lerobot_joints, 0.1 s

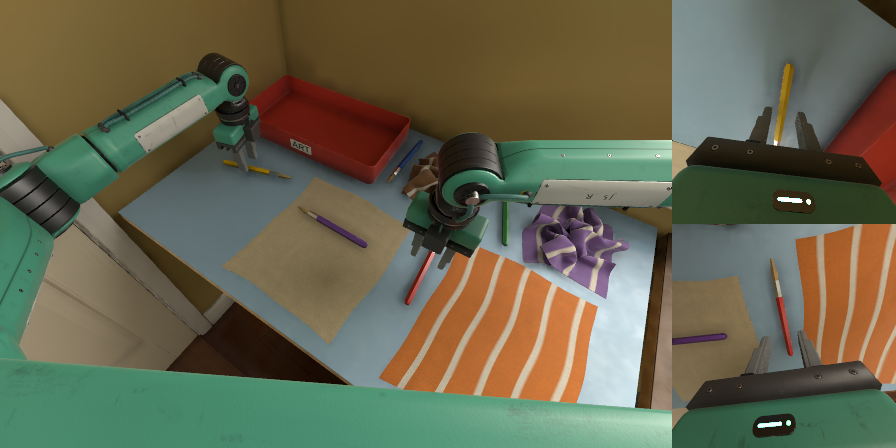R joints 87 42 -98 127 -99 83 -66, 431 -139 75, 0 0 -100, -46 -89 0, 40. L joints 65 35 -65 77 68 -94 -69, 693 259 29, 0 0 -100, 96 -26 0, 36. Torso joints 553. Base. Head 4 54. Camera 129 5 574, 58 4 -81, 7 -100 0
{"right_j1.pos": 86.7, "right_j2.pos": 42.1, "right_j3.pos": -98.2, "right_j4.pos": 127.2, "right_j5.pos": -98.7, "right_j6.pos": 83.2, "right_j7.pos": -66.4, "right_grip.pos": 36, "left_j1.pos": 65.4, "left_j2.pos": 34.8, "left_j3.pos": -65.4, "left_j4.pos": 76.6, "left_j5.pos": 68.2, "left_j6.pos": -94.5, "left_j7.pos": -68.7, "left_grip.pos": 32, "t1.pos": 552.7, "forward.pos": 0.0, "left.pos": 0.0, "turn_left.pos": 0.0, "pan.pos": 4.1, "tilt.pos": 54.0}

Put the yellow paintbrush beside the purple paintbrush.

{"right_j1.pos": 86.8, "right_j2.pos": 42.1, "right_j3.pos": -98.1, "right_j4.pos": 127.3, "right_j5.pos": -98.6, "right_j6.pos": 83.3, "right_j7.pos": -66.4, "right_grip.pos": 36, "left_j1.pos": 65.8, "left_j2.pos": 35.0, "left_j3.pos": -67.1, "left_j4.pos": 76.3, "left_j5.pos": 68.8, "left_j6.pos": -93.1, "left_j7.pos": -68.6, "left_grip.pos": 32, "t1.pos": 551.4, "forward.pos": 0.2, "left.pos": 0.1, "turn_left.pos": 0.0, "pan.pos": 4.1, "tilt.pos": 54.0}
